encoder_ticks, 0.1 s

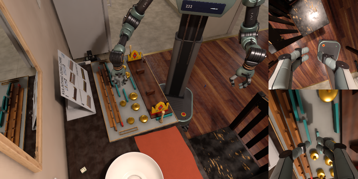R joints -5 34 88 35 -84 -113, 387 -435 860, -1 2 -100, -37 93 3, 15, tips 0 -17 145, 12 16 147, -12 15 146. L joints -12 18 124 17 -110 100, 342 299 968, 0 4 -100, 0 -100 -4, 23, tips 0 20 146, 12 -19 146, -12 -19 147. Torso joints 875. Base. Camera 1174 -163 1800, -62 -13 -77, -21 98 0
1995,2433,3044,2449,1093,761,15,0,-17,145,12,16,147,-12,15,146,1913,2255,3455,2239,794,3184,23,0,20,146,12,-19,146,-12,-19,147,875,0,0,2048

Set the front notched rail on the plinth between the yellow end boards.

2052,2430,2887,2446,1173,609,16,0,-17,146,12,16,146,-12,16,146,1913,2256,3455,2239,794,3184,23,0,20,146,12,-19,146,-12,-19,146,875,0,0,2048
